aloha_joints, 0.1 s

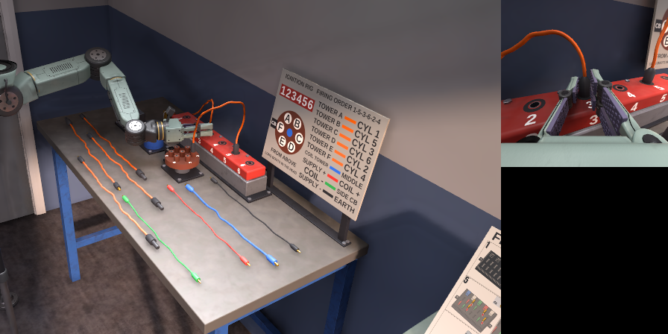R joints -16 100 110 112 1 -80 67, 830 -334 120, 97 -25 0, -25 -97 1, 18. Torso joints 602. Base. Camera 75 -1790 909, 47 73 -50, 86 -51 7
[-0.272, 1.751, 1.914, 1.948, 0.026, -1.396, 1.175, 0.15, 0.602, 0.000, 0.000, 0.000]

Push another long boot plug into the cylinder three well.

[-0.274, 1.752, 1.914, 1.948, 0.026, -1.395, 1.175, 0.24, 0.602, 0.000, 0.000, 0.000]
